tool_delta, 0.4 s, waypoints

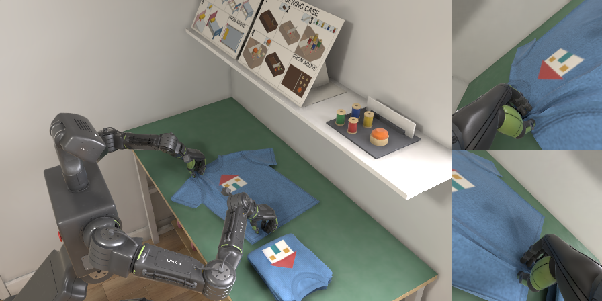R 62 1223 1191, 1 100 1, 80 -1 60, 16, tips 15 26 124, 21 56 127, 4 57 125, -12 54 122, -28 58 109. L -188 1223 1522, 0 100 0, -81 0 -59, 15, tips 15 -31 125, 21 -61 126, 4 -60 126, -12 -54 122, -28 -59 109. Base. Camera 1239, -3 59 81, 100 6 0

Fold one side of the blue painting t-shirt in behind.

R500499502500500500484t500509500i500490498m500492500r500494500l501491500 L500502503499500500485t500492499i500510499m500509499r500507499l501509500 B500500500
